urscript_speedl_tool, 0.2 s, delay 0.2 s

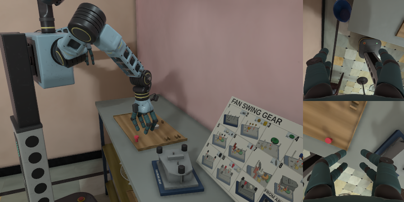R -35 438 965, 5 100 4, 73 -1 -69, 32, tips 18 -24 131, 19 24 131, -19 23 131, -19 -23 131. L -430 258 1628, 0 100 0, 57 0 -82, 112, tips 19 66 131, 19 -66 131, -19 -66 131, -19 66 131. Base. Camera 555, 0 31 95, 100 1 0

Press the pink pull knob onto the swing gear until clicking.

speedl(in_tool([0.093, -0.107, 0.104, 0.14, 0.18, -0.77]), a=5) # right
rq_move(183) # right
set_thumb([0.000, 0.000, 0.000]) # right
set_index([0.000, 0.000, 0.000]) # right
set_middle([0.000, 0.000, 0.000]) # right
set_ring([0.000, 0.000, 0.000]) # right
speedl(in_tool([0.000, 0.000, 0.000, 0.00, 0.00, 0.00]), a=5) # left
rq_move(0) # left
set_thumb([0.000, 0.000, 0.000]) # left
set_index([0.000, 0.000, 0.000]) # left
set_middle([0.000, 0.000, 0.000]) # left
set_ring([0.000, 0.000, 0.000]) # left
set_base([0.000, 0.000, 0.00])
